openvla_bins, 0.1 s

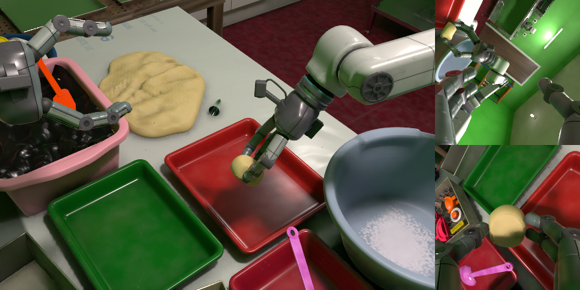R 58 35 754, -58 72 38, 11 -39 91, 47, tips 0 -33 145, 12 31 147, -12 32 146. L -139 -94 557, 82 -23 52, -16 -97 -17, 83, tips 0 50 146, 12 -49 147, -12 -49 147. Camera 1521, 3 -72 -69

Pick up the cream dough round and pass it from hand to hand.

125 121 123 122 118 138 64 128 129 128 128 128 128 128 128 128 128 128 128 128 128 128 167 128 128 128 128 128 128 128 128 128
